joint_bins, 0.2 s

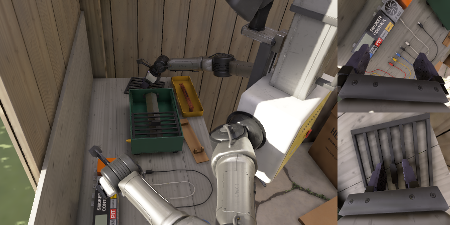R joints 70 14 -82 40 -101 45 -7, 762 -129 29, 45 28 -85, 54 -84 0, 36. L joints 64 129 -74 137 -70 50 -6, 239 482 249, 40 -23 -89, -20 -97 16, 94. Torso joints 323. Base. Camera -161 768 965, 47 -58 -66, -74 -67 6

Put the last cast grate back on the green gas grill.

128 128 128 128 128 128 128 0 128 128 128 128 128 128 128 255 128 128 128 128
